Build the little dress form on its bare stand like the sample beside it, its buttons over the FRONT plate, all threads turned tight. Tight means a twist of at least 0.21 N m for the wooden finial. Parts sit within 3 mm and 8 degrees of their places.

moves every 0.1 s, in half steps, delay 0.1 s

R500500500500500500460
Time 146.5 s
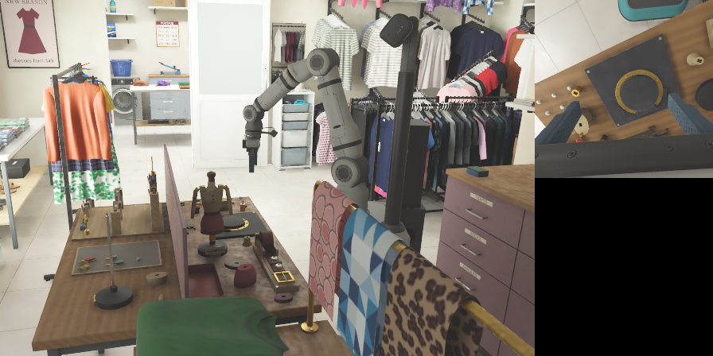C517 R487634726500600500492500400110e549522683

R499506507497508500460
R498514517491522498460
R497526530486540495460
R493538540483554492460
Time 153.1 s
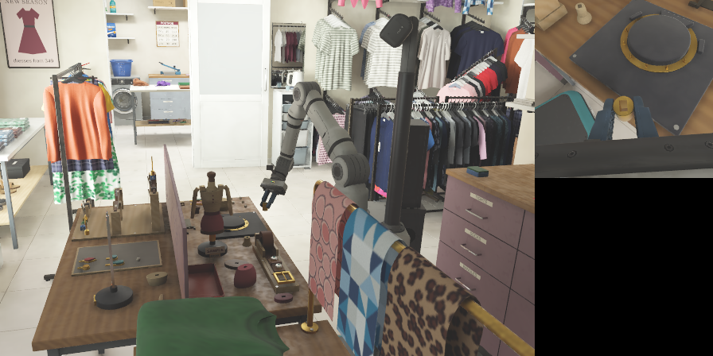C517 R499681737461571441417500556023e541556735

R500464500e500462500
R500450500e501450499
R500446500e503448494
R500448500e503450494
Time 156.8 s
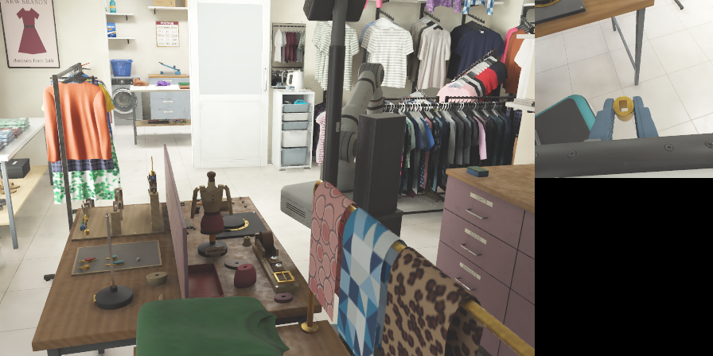C517 R589662786429571502502500600023e611537751

B499485479
R496496496 B498484485
R497498497
R499502504500498500500
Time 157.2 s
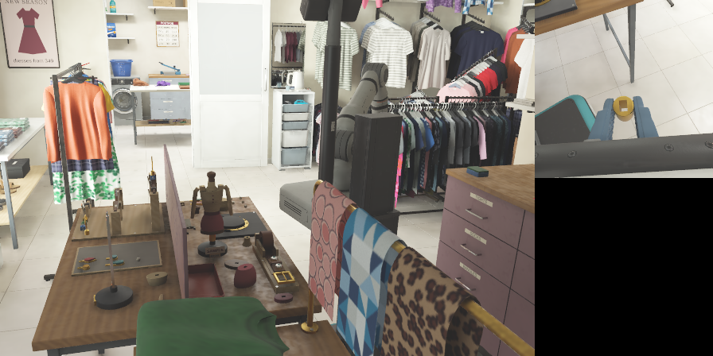C517 R593662788429571504506500600023e613537751

hold
hold
hold
R501500501
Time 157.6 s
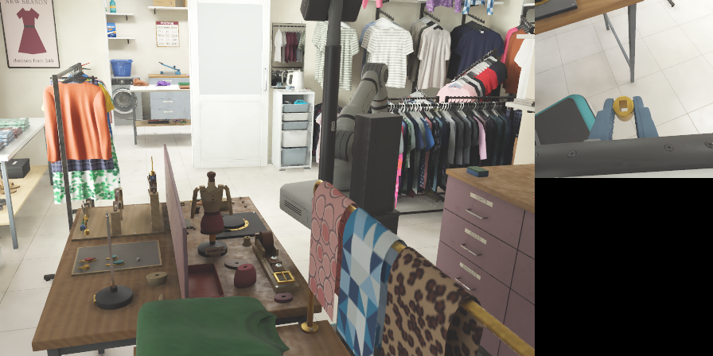C517 R593662788429571504505500600023e613537751

hold
hold
B502500504
B508500515
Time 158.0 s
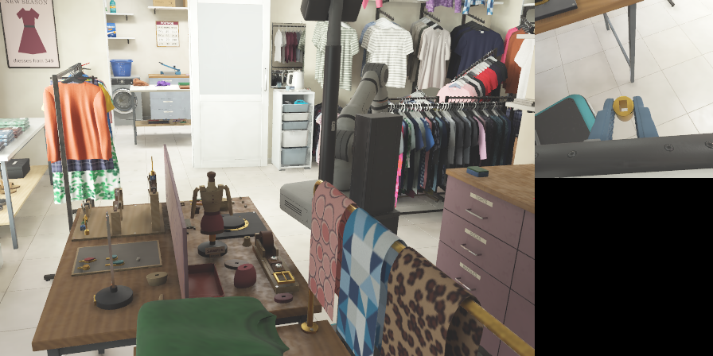C517 R593662788429571504505500600023e613537751

B514501533
R496500502 B520501554
B528503577
B533504594
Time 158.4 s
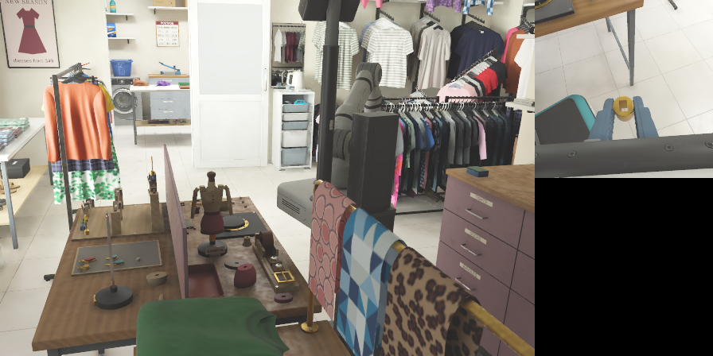C517 R580662796429570499498500600023e602537761

R494502503 B535504604
R500500500500498500500 B535505608
B534508601
B529508589
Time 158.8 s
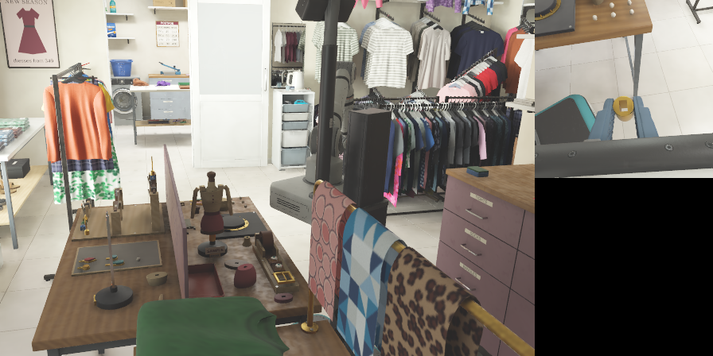C517 R546662808431571484477500597023e576537778

B520507573
R510498498 B514513537
R501498499500502500500
R506498500
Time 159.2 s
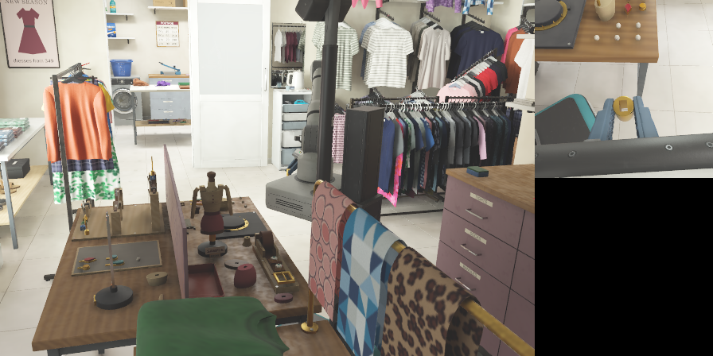C517 R527663810435571474464500593023e561537785

hold
hold
hold
hold
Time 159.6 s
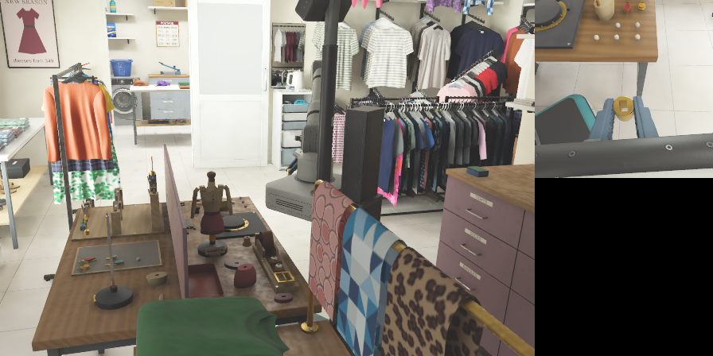C517 R528662810434571474464500593023e561537785

R503488494 B500500500
R501482487501500501500
R503486473
R506500464500500500500
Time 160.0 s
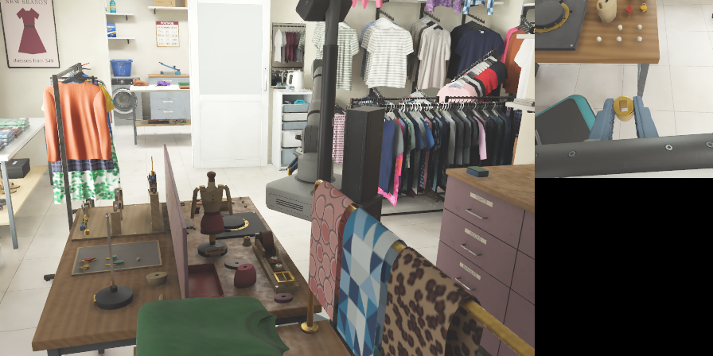C517 R529660807434571475464499593023e562535783

R505508459
R507510457
R507508466
R505506477
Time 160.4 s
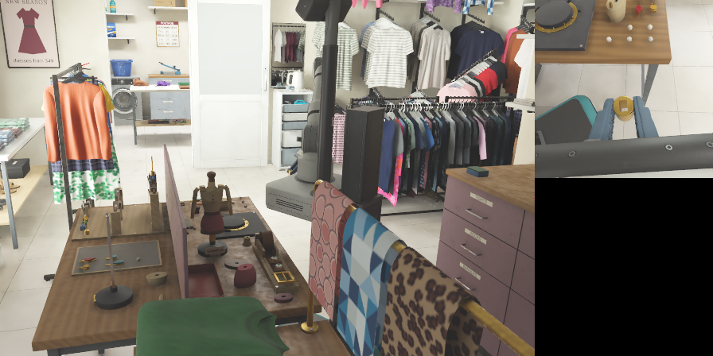C517 R530662800434571475464500593023e563534782

R501502487
hold
hold
hold
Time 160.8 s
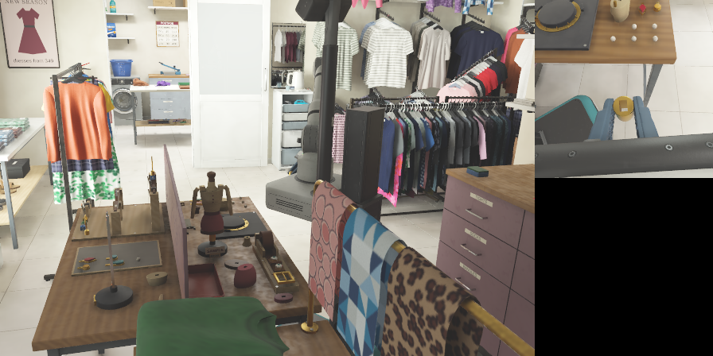C517 R530662798434571475464500593023e563534781

hold
B502500505
B504500514
B507500527
B511500541
B514501553
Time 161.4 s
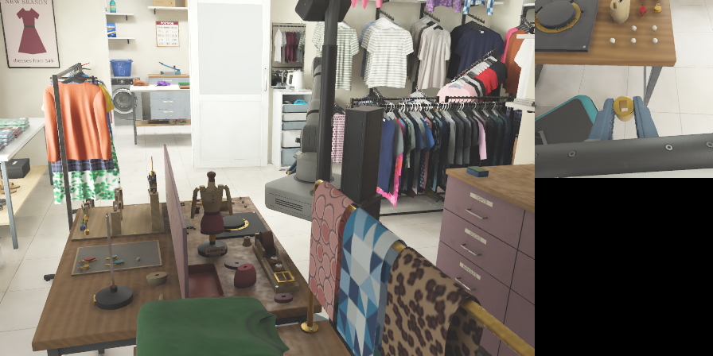C517 R525662798435571473461500592023e558534783

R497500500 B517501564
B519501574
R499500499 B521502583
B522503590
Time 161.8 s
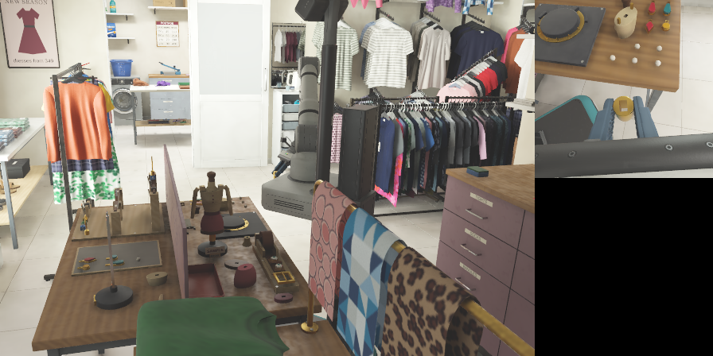C517 R501662796440571462446500584023e538534786

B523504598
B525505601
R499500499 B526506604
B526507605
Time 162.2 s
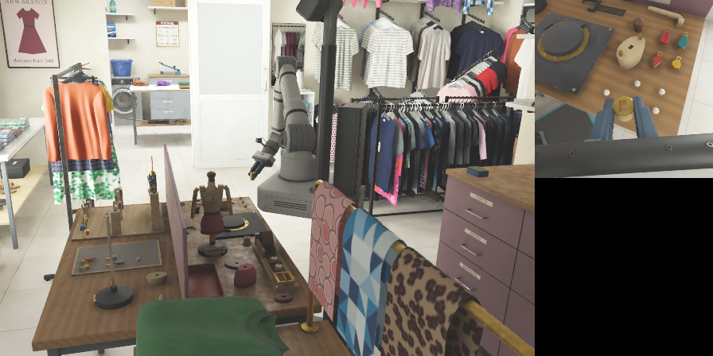C517 R475662788449571451431500572023e508534785

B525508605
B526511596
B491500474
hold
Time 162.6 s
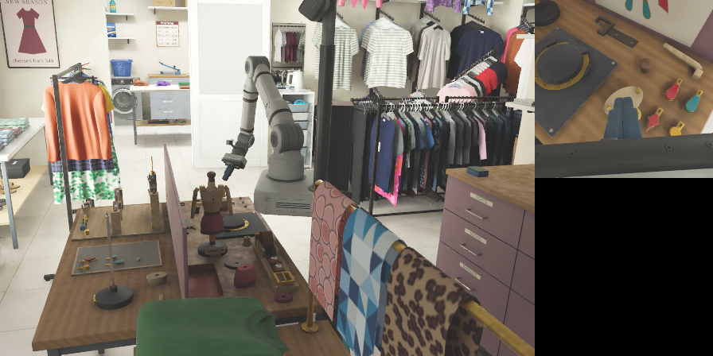C517 R444663770463571440415500552000e484534778

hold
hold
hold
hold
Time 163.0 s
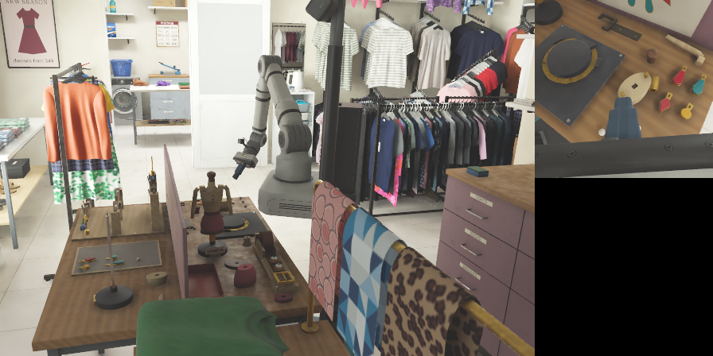C517 R460662776456571445422500563000e498534779

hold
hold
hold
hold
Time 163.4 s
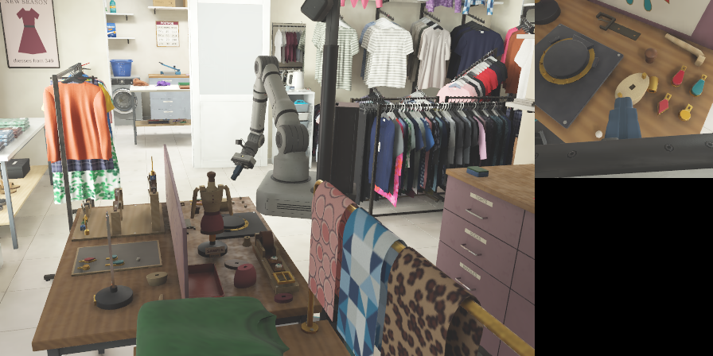C517 R460662776456571445422500563000e498534779

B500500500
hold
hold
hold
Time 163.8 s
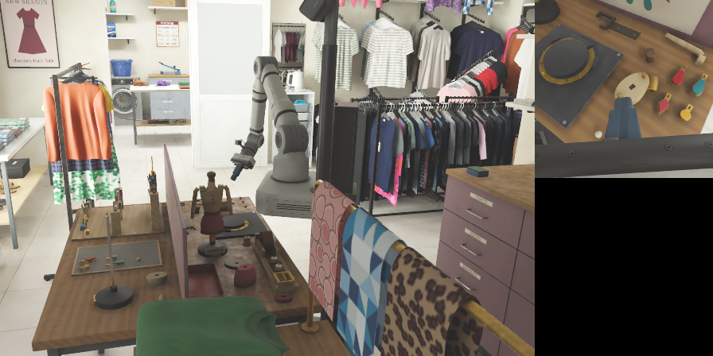C517 R461662776456571445422500563000e499534779

hold
R496502496500498492500
R490506493499498480533
R478510491500496467500
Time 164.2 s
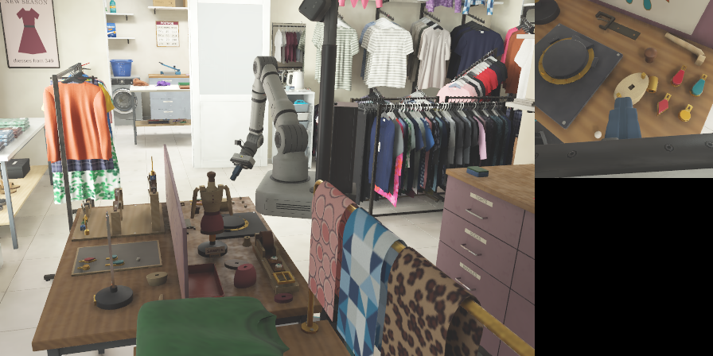C517 R460663776459572444422503562000e496533778

R475512488502496459500
R471514487508498453500
R468516487514500453500
R466516490518500454500
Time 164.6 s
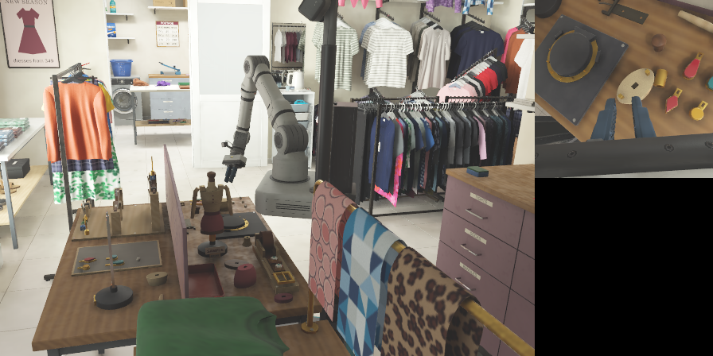C517 R455666774483583447424524561028e483532771

R466516490522502458500
R466514490527504462500
R464514492530506465500
R460514493534508469500
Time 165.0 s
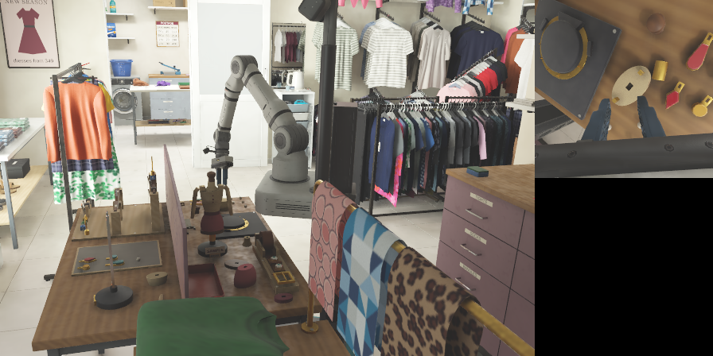C517 R448669771508592462434534567033e471533762

R459514492538508473500
R457512493540508480500
R457514493539510484500
R457518493541510488500
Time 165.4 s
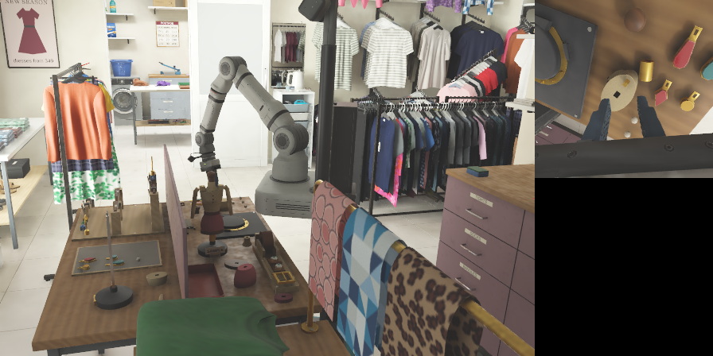C517 R439672770524596486443525578033e461534751

R459522492539510493500
R467528492537508496500
R477534495531506499500
R489532498521502498500
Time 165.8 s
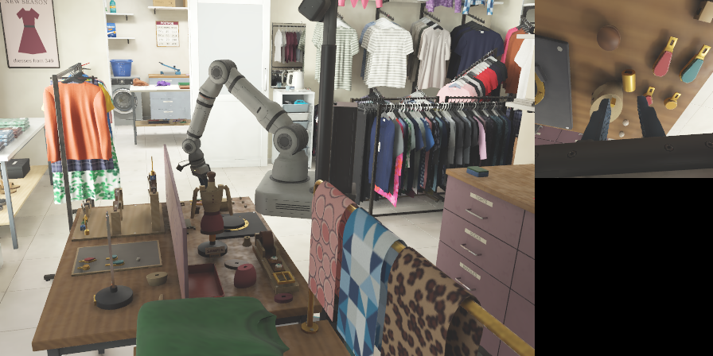C517 R431677768528595511449506586033e452539743

R496524499510500498500
R500512500504500498500
R501504501
hold
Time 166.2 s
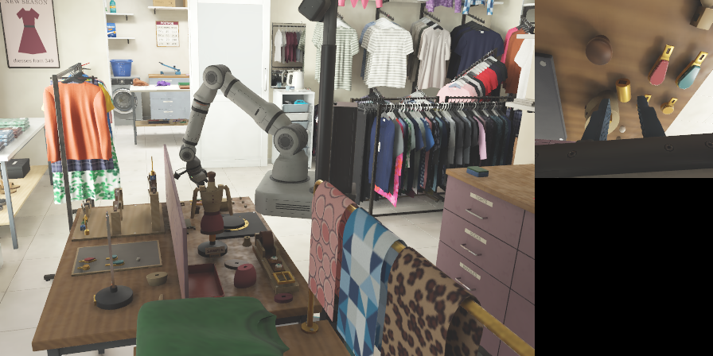C517 R430681768529594518449500586033e449542742

hold
R503512500
R504524501
R507538504
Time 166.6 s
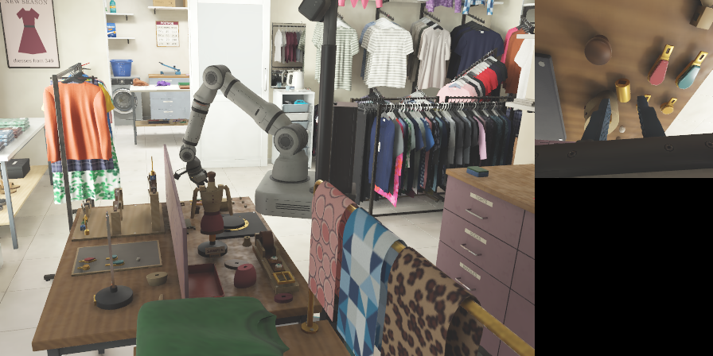C517 R431683768529594518449500586033e448544743

R509544505
R507546504
R506540503
R504530504
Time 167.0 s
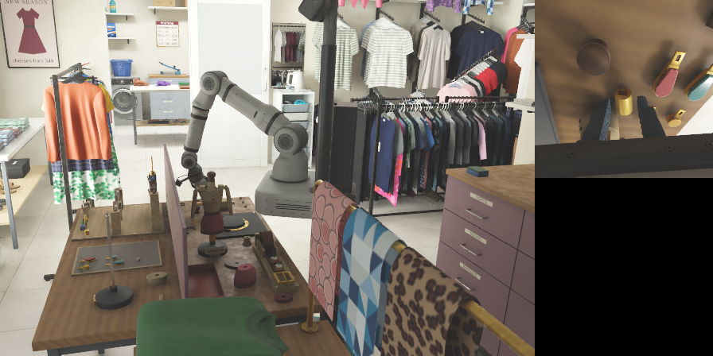C517 R432692769530594518450500586033e445551745

R503520503
R501510501
hold
hold
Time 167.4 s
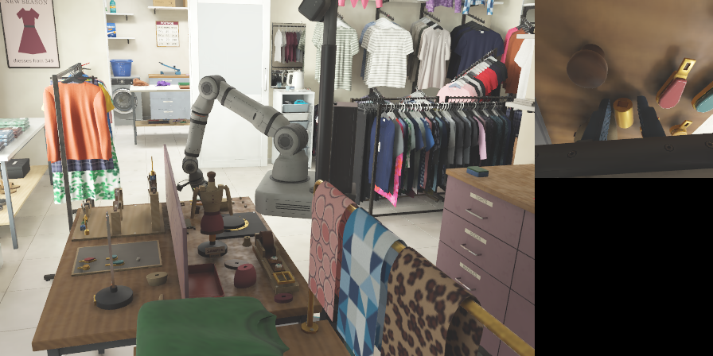C517 R432695770529594518450500586033e444553746

R501498499500500500467
hold
R500500500
hold
hold
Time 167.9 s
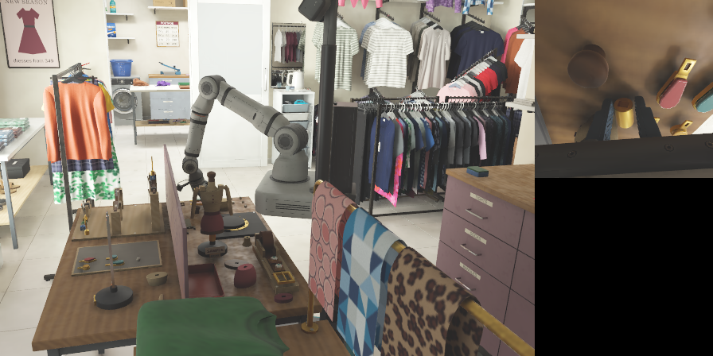C517 R433695770530594518450500586023e444553746

hold
R500492500
R497480500
R492460500
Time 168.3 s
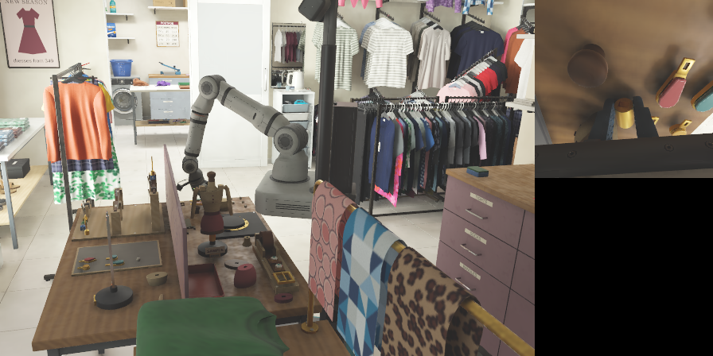C517 R432694770529594518449500586023e444551746

R486438501
R486442501
R493468499
hold
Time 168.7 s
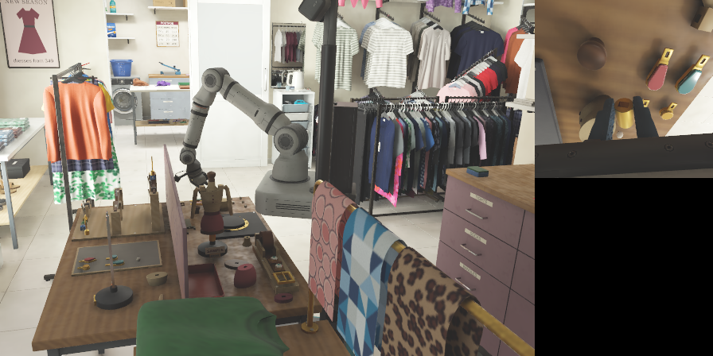C517 R430684770529594518449500586023e448544743

hold
R500498500
R501486501499500501500
R503464506496500504500
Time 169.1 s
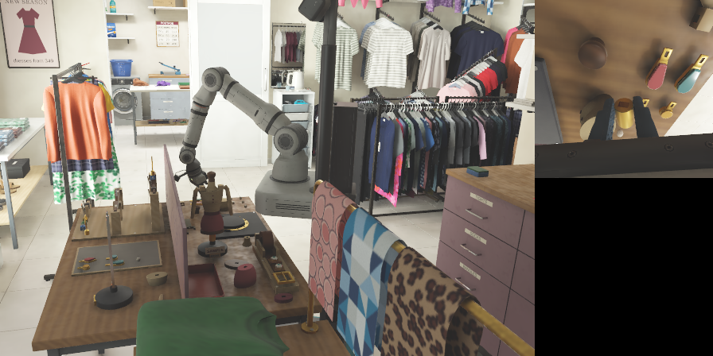C517 R430683770529594517450500586023e448543743

R513444507486498503500
R530436506472498501500
R548444498459496498500
R562462489449496497500
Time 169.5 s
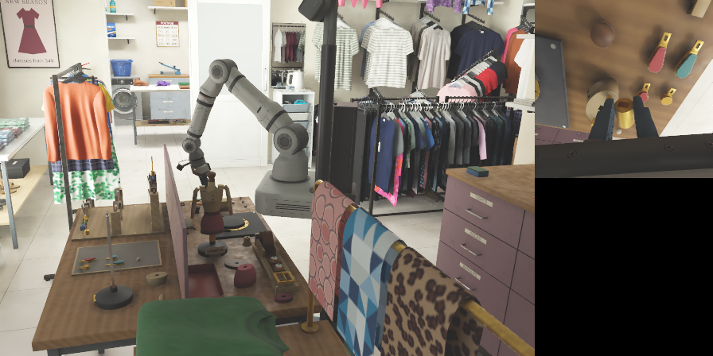C517 R435671771528596501448514584023e458534747

R567476480442496501500
R567484477441498508500
R563490476440500515500
R558494475440502524500
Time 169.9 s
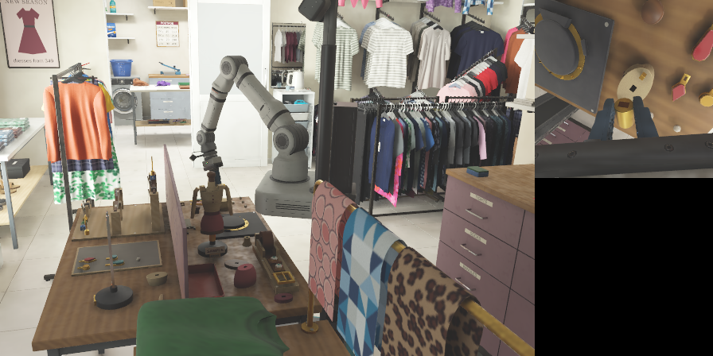C517 R449668766524590462445544571023e468533759

R551498479445502534500
R546502482452504540500
R542510484460506547500
R536514487465510552500
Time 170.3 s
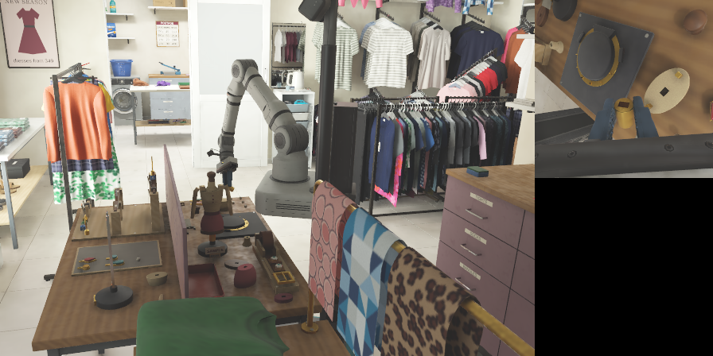C517 R459668762500574433434550556023e479539774

R534516490471514555500
R532518494480518557500
R531520496487520559500
R530520497495524558500
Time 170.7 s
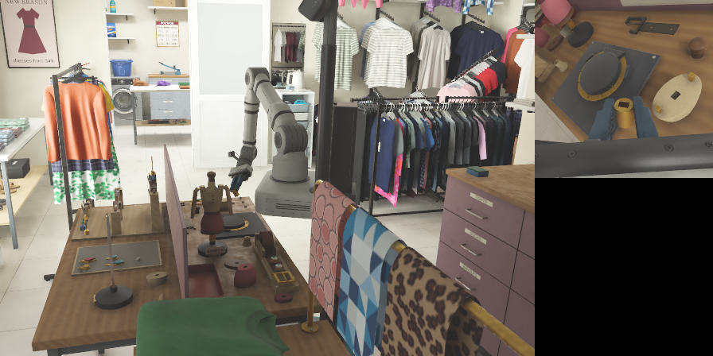C517 R465672761464554424424530558023e493549789

R528520499501528555500
R527524503505532551500
R521530503506528538500
R511540502504520522500
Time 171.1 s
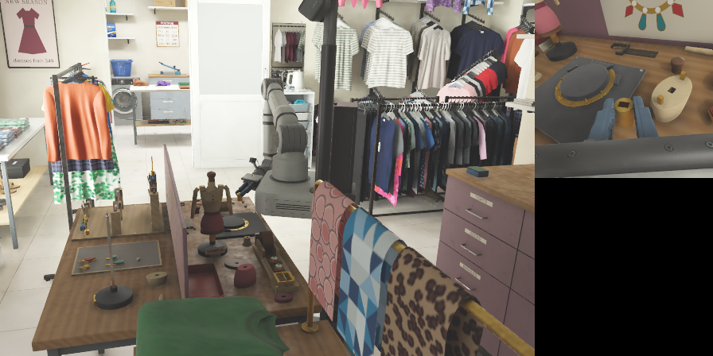C517 R471677762433537436432503573023e510562800

R503544500502510510500
R500544500500504503500
R501538501
R500530500
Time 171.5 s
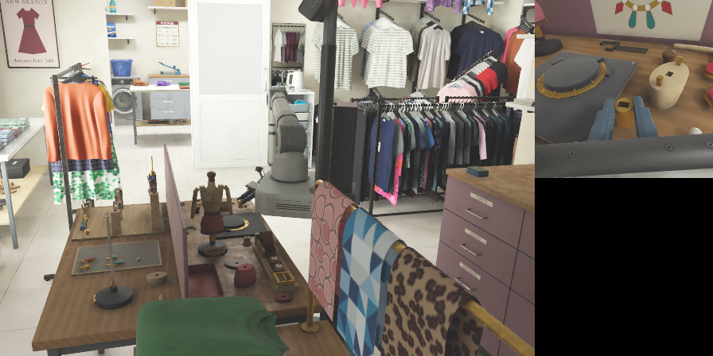C517 R471686762428534440436500577023e513573803

R500520500
R500512500
R500506500
hold
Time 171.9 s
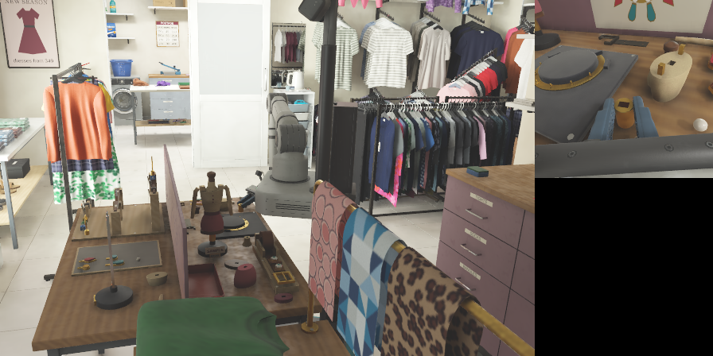C517 R471689762428535440436500577023e513576804

hold
hold
R500502500
R500504500
hold
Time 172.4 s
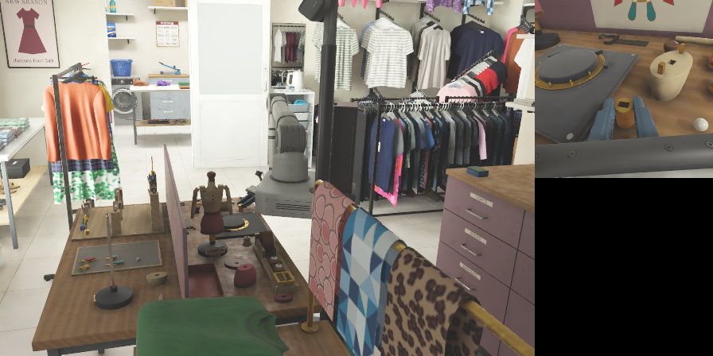C517 R471689762428534439436500576023e513577804

R500504500
hold
hold
R500502500
R500500500500500500524
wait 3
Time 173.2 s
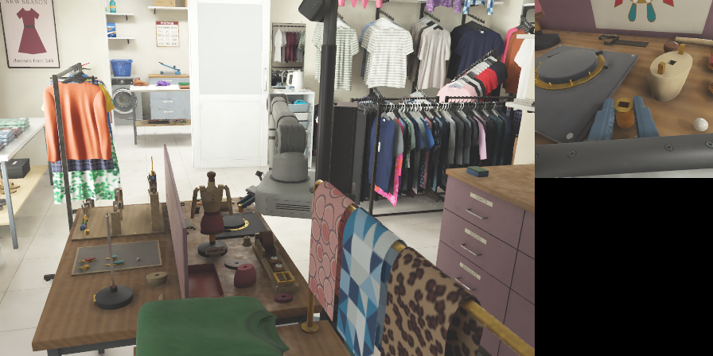C517 R471689762428534439436500576033e513577804

hold
hold
hold
hold
R513486509
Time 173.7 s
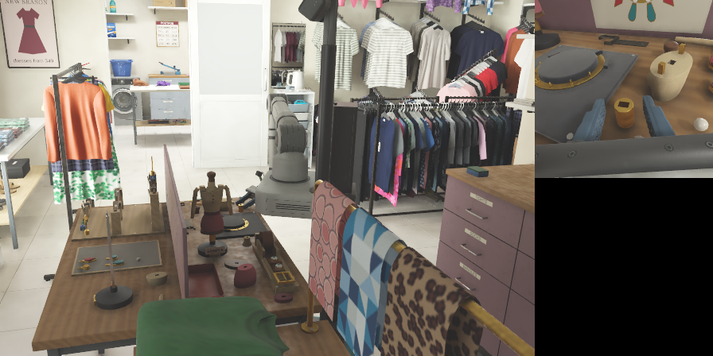C517 R471689762428534439436500576047e513577804

R526470522501500499500
R535458530504498498500
R531458528506494500500
R516466521508484497500
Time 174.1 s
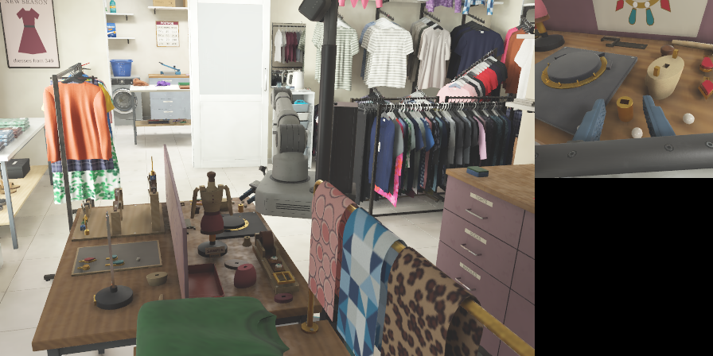C517 R477682767429536439434498575047e519568803

R503478511511474494500
R492486503512468492500
R490488499512466492500
R490488499512464492500
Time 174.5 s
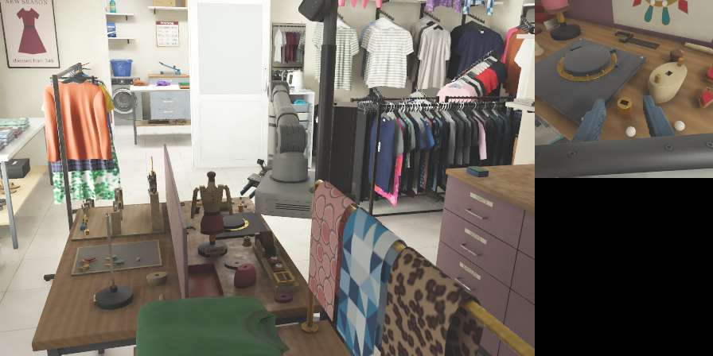C517 R476678768445544429420496560047e511560799

R489490500514464494500
R487492502515464492500
R489490503515466492500
R490490502514466491500
